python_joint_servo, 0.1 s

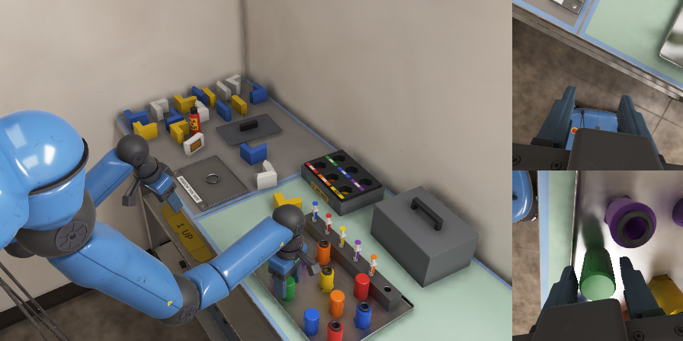R joints 4 20 76 0 -96 -98, 558 -250 50, 0 0 -100, 100 7 0, 50. L joints -20 4 120 -7 -105 17, 483 94 182, 34 0 -94, 0 -100 0, 50. Torso joints 800. Base. Camera -118 -799 1104, 57 54 -62, 68 -74 -3
right.servo_j([0.072, 0.351, 1.327, 0.000, -1.676, -1.709])
right.gripper.move(0.050)
left.servo_j([-0.357, 0.075, 2.087, -0.126, -1.832, 0.303])
left.gripper.move(0.050)
torso.move(0.800)
base.move(0.000, 0.000, 0.000)

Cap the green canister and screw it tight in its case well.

right.servo_j([0.071, 0.349, 1.316, 0.000, -1.664, -1.708])
right.gripper.move(0.026)
